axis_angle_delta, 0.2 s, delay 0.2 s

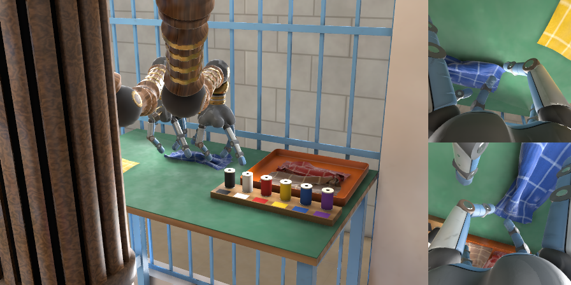R 689 80 26, -6 0 -100, 91 -41 -5, 35, tips 0 -28 178, 142 0 162, 0 27 177, -144 0 159. L 676 270 26, 0 0 -100, -89 45 0, 31, tips 0 25 179, 146 0 158, 0 -25 179, -146 0 157. Base. Camera -651 -724 618, 81 49 -33, 51 -86 -2

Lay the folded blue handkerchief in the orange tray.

right position: -1.0 0.0 -0.1; rotation: 0.01 -1.00 0.00 2.9; gripper: 4.1; thumb: 0.0 -0.3 0.1; index: 0.5 0.0 -0.4; middle: 0.0 0.3 0.2; ring: -0.2 0.0 -0.1
left position: 0.0 -0.3 -0.1; gripper: 3.1; thumb: 0.0 0.0 0.0; index: 0.1 0.0 0.0; middle: 0.0 0.0 0.0; ring: 0.0 0.0 0.0
base: 0.0 0.0 0.0
